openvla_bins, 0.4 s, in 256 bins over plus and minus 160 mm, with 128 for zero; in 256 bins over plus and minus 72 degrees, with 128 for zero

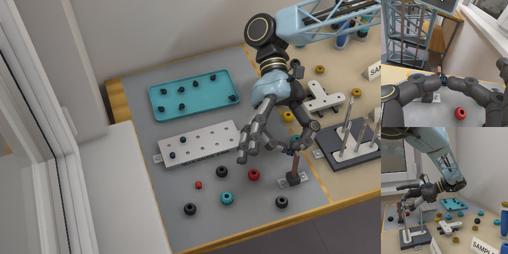R 206 49 1011, 11 93 -34, -96 1 -28, 7, tips 0 -17 159, 30 94 177, 0 13 160, -30 95 176. Base. Camera 1715, -8 -62 -78

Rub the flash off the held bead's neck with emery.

128 127 127 128 128 128 0 128 128 128 128 128 128 128 128 128 128 128 128 128 128 128
